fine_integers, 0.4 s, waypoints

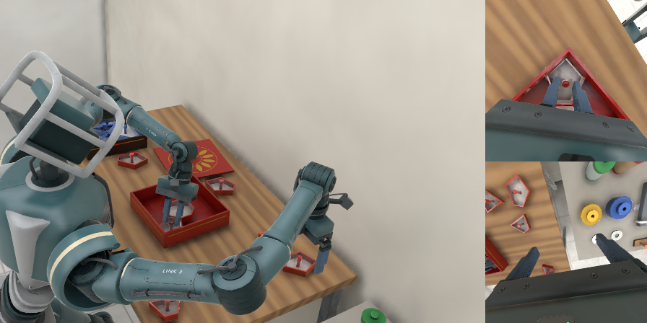R 499 -334 241, 0 1 -100, 0 -100 -1, 110. L 374 94 60, -28 -23 -93, -63 78 0, 26. Base. Camera -192 -1029 1103, 48 68 -55, 85 -53 9
49895,-33378,24062,-31360,-26,-65,11000,37396,9371,5975,9258,-26343,1752,2572,0,0,0

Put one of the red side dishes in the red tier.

49863,-33388,24083,-31405,-15,10,11000,36171,6950,8795,9148,-26379,1714,2571,-1,-54,0
